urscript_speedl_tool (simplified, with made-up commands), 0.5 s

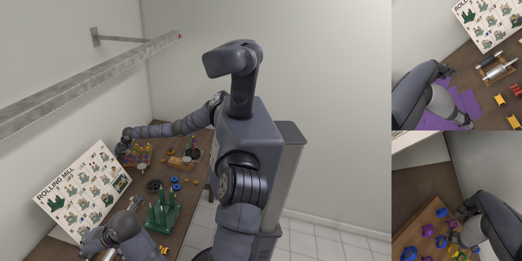R -430 934 1114, 20 91 37, -96 26 -13, 16, tips 15 25 124, 15 69 126, 7 44 74, -10 40 66, -21 39 60. L -266 692 382, 0 100 0, 96 0 -30, 96, tips 15 12 123, 21 -106 124, 4 -106 125, -13 -107 122, -28 -104 102. Base. Camera 981, 0 55 84, 100 -1 0

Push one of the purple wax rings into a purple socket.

right: speedl(in_tool([0.000, 0.000, 0.003, 0.00, 0.02, 0.00]), a=5)
right: rq_move(232)
right: set_thumb([0.000, 0.008, 0.000])
right: set_index([0.000, -0.014, -0.002])
right: set_middle([0.000, 0.000, 0.000])
right: set_ring([0.000, 0.000, 0.000])
right: set_little([0.000, 0.000, 0.000])
left: speedl(in_tool([0.000, 0.000, 0.000, 0.00, 0.00, 0.00]), a=5)
left: rq_move(0)
left: set_thumb([0.000, 0.000, 0.000])
left: set_index([0.000, 0.000, 0.000])
left: set_middle([0.000, 0.000, 0.000])
left: set_ring([0.000, 0.000, 0.000])
left: set_little([0.000, 0.000, 0.000])
set_base([0.000, 0.000, 0.000])
